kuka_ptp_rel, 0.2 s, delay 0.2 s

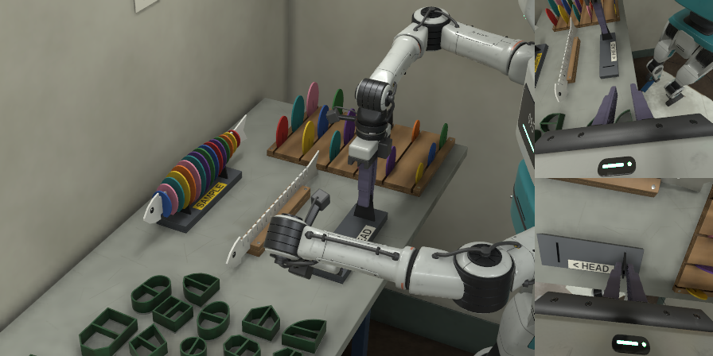R joints 93 44 -99 110 -90 83 -90, 428 -178 924, 0 0 -100, -41 -91 0, 13. L joints 87 39 -87 60 133 -92 -93, 516 170 1012, -29 -65 -71, -91 40 0, 30. Torso joints 384. Base. Camera 563 1424 2007, 4 -84 -54, -100 -5 0

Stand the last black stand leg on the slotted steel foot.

R: PTP_REL {A1 0.66, A2 0.11, A3 0.48, A4 0.15, A5 0.74, A6 0.72, A7 -0.03}
R: GRIP(18.3)
L: PTP_REL {A1 -0.01, A2 0.03, A3 0.00, A4 0.05, A5 0.00, A6 0.02, A7 0.00}
